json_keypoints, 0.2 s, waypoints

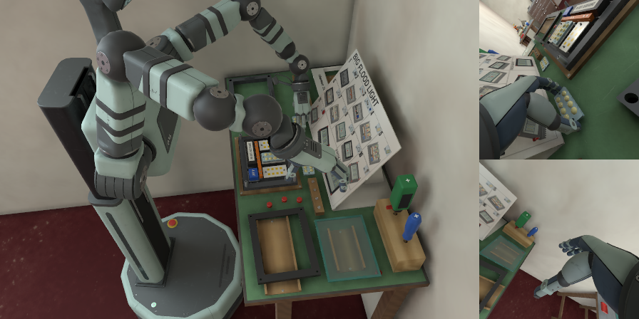R 496 -264 1223, 0 0 -100, 100 0 0, 81, tips 13 -10 103, 18 89 104, 3 90 105, -11 90 102. L 474 306 791, 0 -1 -100, -17 98 -1, 67, tips 13 2 104, 20 -78 105, 5 -78 105, -8 -34 54. Base. Camera 450 -748 1869, -12 63 -77, 99 10 -8
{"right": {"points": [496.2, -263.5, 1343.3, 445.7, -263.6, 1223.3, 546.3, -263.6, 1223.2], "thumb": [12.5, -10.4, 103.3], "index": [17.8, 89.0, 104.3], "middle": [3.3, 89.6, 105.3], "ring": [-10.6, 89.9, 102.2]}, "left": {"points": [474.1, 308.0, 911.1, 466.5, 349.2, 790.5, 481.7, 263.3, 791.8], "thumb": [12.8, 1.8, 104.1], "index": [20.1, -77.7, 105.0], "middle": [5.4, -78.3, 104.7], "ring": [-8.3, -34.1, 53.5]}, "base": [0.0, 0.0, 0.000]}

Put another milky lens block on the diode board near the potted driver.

{"right": {"points": [496.5, -263.2, 1343.2, 446.1, -263.2, 1223.2, 546.7, -263.3, 1223.2]}, "left": {"points": [474.0, 308.7, 909.8, 467.3, 342.6, 789.2, 480.0, 270.7, 790.4], "thumb": [13.0, -5.7, 104.9], "index": [20.0, -75.4, 105.2], "middle": [5.4, -75.9, 104.8], "ring": [-8.3, -34.1, 51.8]}, "base": [0.1, 0.0, 0.000]}
